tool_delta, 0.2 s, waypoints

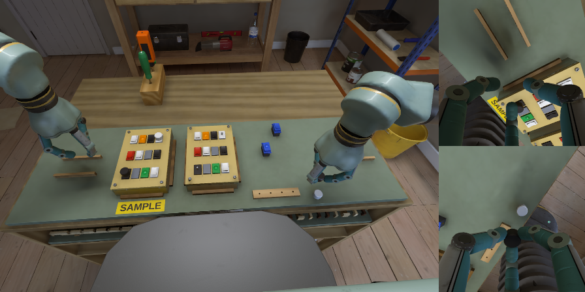R 253 461 264, 0 100 0, 6 0 -100, 19, tips 0 -16 146, 15 9 146, -16 9 146. L -351 428 324, 0 100 0, -6 0 100, 37, tips 0 27 146, 23 -14 147, -23 -14 147. Base. Head -4 52. Camera 577, 0 79 61, 100 0 0

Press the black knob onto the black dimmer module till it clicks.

R381473500500499501486t500507497i490495496m509495496 L501500500500500500499t500500500i499500500m500500500 B500501500
